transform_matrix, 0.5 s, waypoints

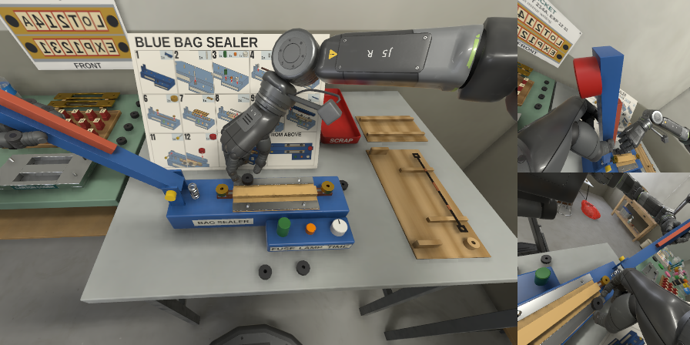R 456 -7 92, 0 0 -100, -45 89 0, 16, tips 15 25 125, 15 69 125, 7 44 70, -10 41 62, -22 40 57. L 433 269 242, -3 -98 -17, -100 3 0, 16, tips 15 -25 124, 15 -66 126, 6 -45 62, -10 -43 55, -22 -41 51. Base. Head -4 40. Camera 169 -4 443, 63 -6 -77, -7 -100 1
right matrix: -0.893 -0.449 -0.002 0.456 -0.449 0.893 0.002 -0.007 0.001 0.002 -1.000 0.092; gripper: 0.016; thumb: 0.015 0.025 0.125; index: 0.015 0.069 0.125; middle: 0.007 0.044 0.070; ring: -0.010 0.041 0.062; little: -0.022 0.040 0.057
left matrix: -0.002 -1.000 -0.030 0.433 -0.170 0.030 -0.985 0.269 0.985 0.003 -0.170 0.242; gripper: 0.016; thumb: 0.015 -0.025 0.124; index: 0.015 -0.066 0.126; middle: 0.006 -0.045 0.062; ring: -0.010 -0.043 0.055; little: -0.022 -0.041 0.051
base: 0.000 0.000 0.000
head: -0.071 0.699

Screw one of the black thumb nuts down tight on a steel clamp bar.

right matrix: -0.882 -0.471 -0.002 0.455 -0.471 0.882 0.000 -0.006 0.002 0.001 -1.000 0.093; gripper: 0.018; thumb: 0.015 0.024 0.125; index: 0.015 0.070 0.126; middle: 0.006 0.043 0.074; ring: -0.010 0.040 0.066; little: -0.022 0.040 0.059
left matrix: -0.003 -1.000 -0.030 0.432 -0.170 0.030 -0.985 0.269 0.986 0.002 -0.170 0.243; gripper: 0.001; thumb: 0.017 -0.040 0.121; index: 0.017 -0.051 0.122; little: -0.021 -0.041 0.051
